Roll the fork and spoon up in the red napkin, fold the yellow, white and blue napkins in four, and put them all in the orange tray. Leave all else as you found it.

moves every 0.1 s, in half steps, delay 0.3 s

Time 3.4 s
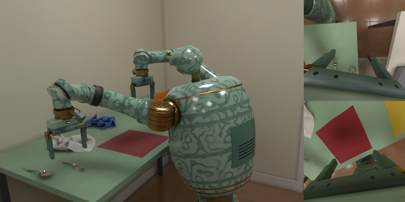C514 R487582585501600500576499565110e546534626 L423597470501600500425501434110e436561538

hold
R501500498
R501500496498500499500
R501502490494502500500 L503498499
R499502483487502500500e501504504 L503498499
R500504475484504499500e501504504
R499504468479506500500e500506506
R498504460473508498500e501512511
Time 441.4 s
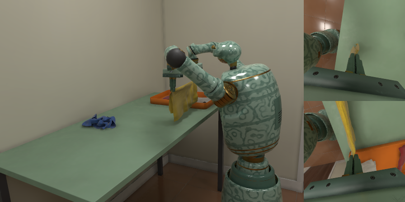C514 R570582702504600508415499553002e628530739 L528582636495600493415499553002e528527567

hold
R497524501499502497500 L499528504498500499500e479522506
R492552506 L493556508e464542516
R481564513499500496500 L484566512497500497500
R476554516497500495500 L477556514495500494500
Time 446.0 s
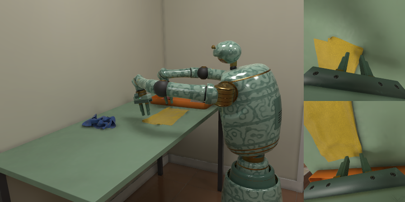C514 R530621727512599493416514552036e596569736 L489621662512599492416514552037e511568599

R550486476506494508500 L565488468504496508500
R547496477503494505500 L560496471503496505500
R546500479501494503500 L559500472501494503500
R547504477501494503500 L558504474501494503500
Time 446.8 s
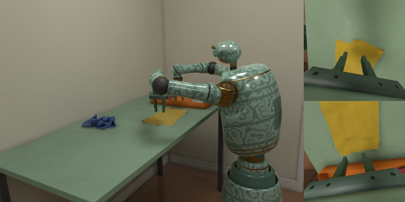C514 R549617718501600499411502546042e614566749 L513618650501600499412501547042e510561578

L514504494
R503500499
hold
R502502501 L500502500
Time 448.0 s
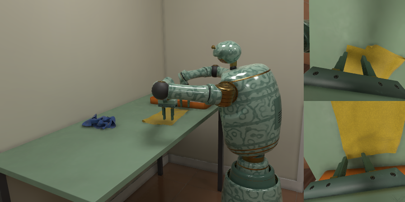C514 R555630715500600500408500540042e618574752 L521630646500600500412500547042e509568575

R503506499 L500506500
L502504501
R501502498
R500502500
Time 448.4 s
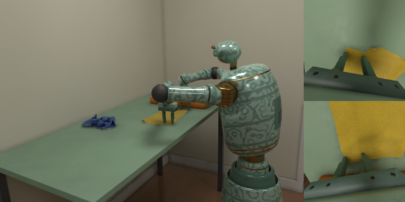C514 R555634715500600500408500540042e618576752 L521635646500600500412500547042e508571575

hold
hold
R502502501500500500493 L501502498500500500494
hold
hold
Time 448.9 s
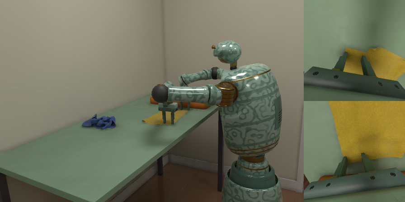C514 R555634715499600500408500540042e618576752 L521635646500600500412499547042e508571575

hold
R501502498501500498495 L502502501499500497494
hold
hold
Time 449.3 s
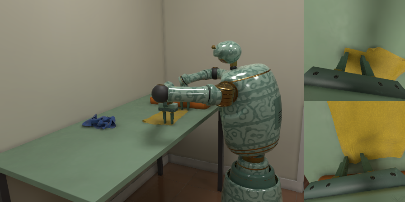C514 R555634715499600500408499540035e618576752 L521635646499600500412499547036e508571575

L501502498500500500500
R502502501498500499495 L501502498500500500495
hold
hold
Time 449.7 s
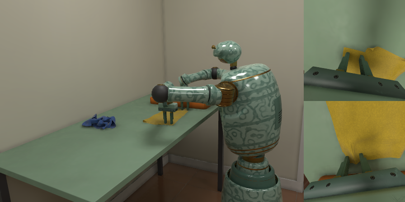C514 R555634715500600500408499540030e618576752 L521635646500600500412500547030e508571575

hold
R500502500501500498495 L501502498500500500495
hold
hold
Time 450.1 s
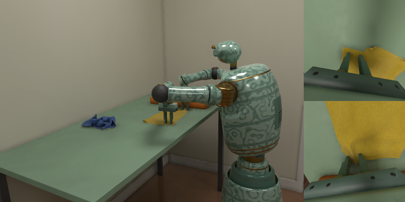C514 R555634715499600499408500540021e618576752 L521635646499600500412499547020e508571575

L502502501
R503502499500500500494 L502502501499500497495
hold
hold
hold
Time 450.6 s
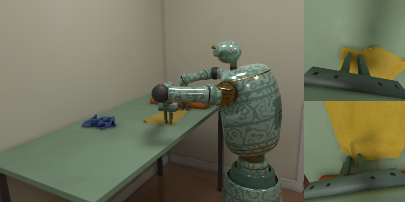C514 R555634715500600500408500540015e618576752 L521635646500600500412500547016e508571575

R500502500501500498496 L501502498500500500495
hold
hold
hold
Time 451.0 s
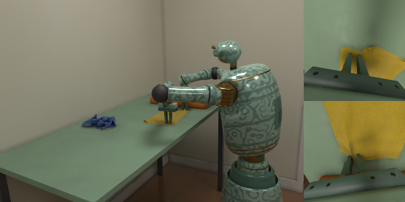C514 R555634715499600500408500540011e618576752 L521635646500600500412500547011e508571575

R502502501500500500497 L502502501498500499497
L500502500498500499497
L501502498500500500500
hold
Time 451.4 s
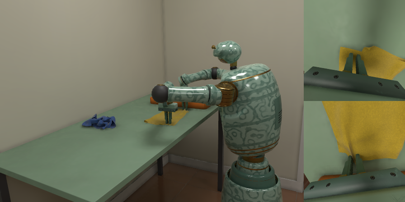C514 R555634715500600500408500540005e618576752 L521635646500600500412500547005e508571575

hold
hold
R502502501500500500495 L502502501500500500495
hold
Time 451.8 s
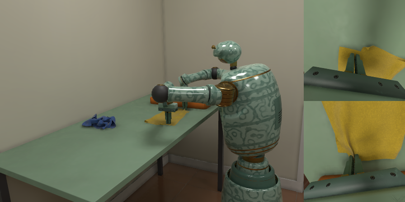C514 R555634715500600500408500540005e618576752 L521635646500600500412499548005e508571575

hold
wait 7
L503488497498500499520
L506476495498500499538
L509478497
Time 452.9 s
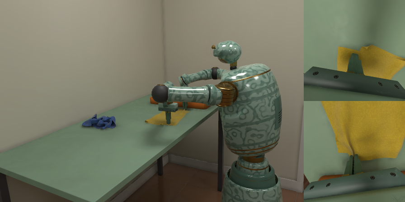C514 R555634715499600500408500540002e618576752 L521635646499600500412499548000e508571575

L509490497500500500525
L511496497
L513496498
L511498499
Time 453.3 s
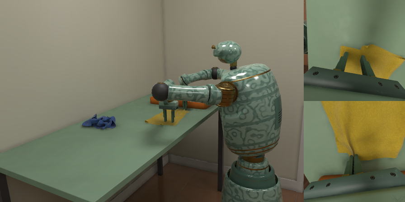C514 R555634715499600500408500540002e618576752 L523631646499600500412500548056e509568575

hold
hold
hold
L501498498
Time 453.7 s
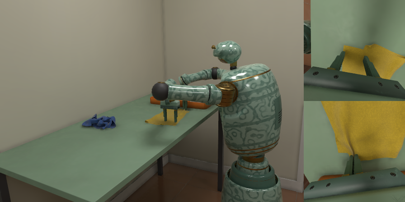C514 R555634715499600500408500540002e618576752 L524631645500600500412500548056e509568575

L501500498
L500512500
L500524500
L500520500
L500510500
L502504501
hold
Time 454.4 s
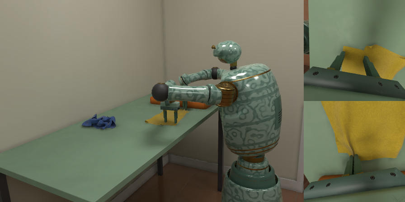C514 R555634715499600500408500540002e618576752 L524634645500600500412500548056e508570575

hold
L501502498501500498493
hold
hold
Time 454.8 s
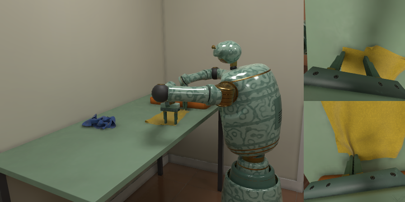C514 R555634715499600500408500540002e618576752 L524635645499600500412499548056e508570575

hold
L502504501500500500495
hold
hold
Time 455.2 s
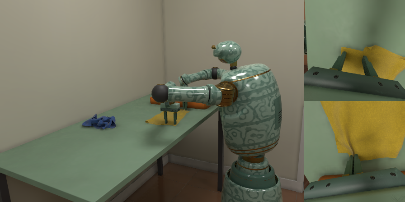C514 R555634715499600500408500540002e618576752 L524635645500600500412500548049e508570575

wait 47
L503502499499500497492
hold
hold
hold
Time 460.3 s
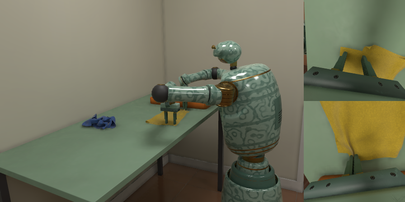C514 R555634715499600500408500540002e618576752 L524635645499600500412499547039e508570575

L501504498500500500495
hold
hold
hold
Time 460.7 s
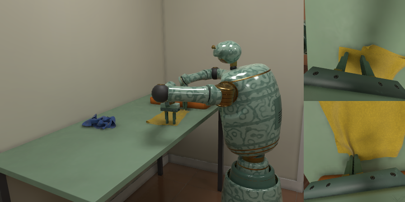C514 R555634715499600500408500540002e618576752 L524635645500600500412500547031e508570575

L503504499499500497492
hold
hold
hold
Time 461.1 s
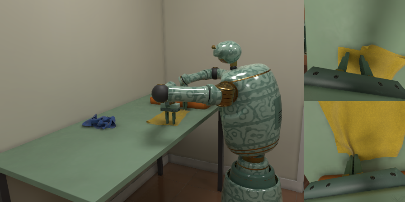C514 R555634715499600500408500540002e618576752 L524635645499600500412499547023e508570575

L500504500500500500495
hold
L503504499
hold
L501504498499500497493
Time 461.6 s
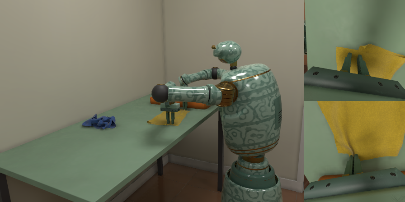C514 R555634715499600500408500540002e618576752 L524635645499600500412499547018e508570575

hold
hold
L503504499500500500500
L503504499500500500496
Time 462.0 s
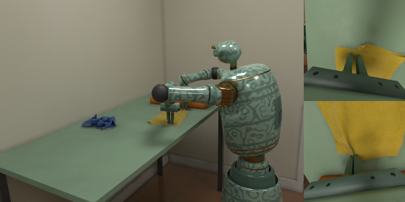C514 R555634715499600500408500540002e618576752 L524635645500600500412500547012e508570575

hold
L501504498500500500503
hold
L500504500498500499495
